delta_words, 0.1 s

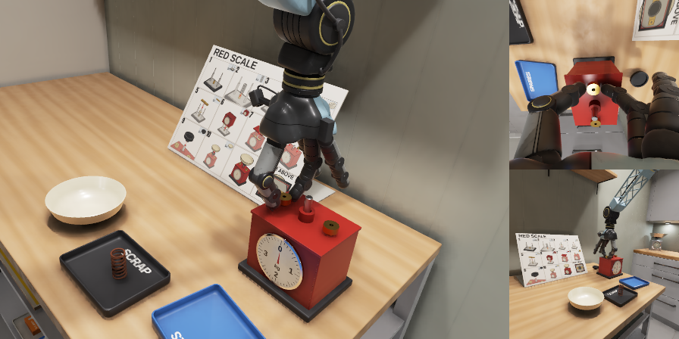R 85 359 574, 0 100 -1, 77 1 64, 26, tips 0 -26 175, 30 106 171, 0 23 178, -30 113 167. Camera 514, 5 49 87, 100 -9 0

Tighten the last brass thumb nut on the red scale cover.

R right 0 ccw 24 tipleft 1 open 1t500500500i500514490m500501500r500508493
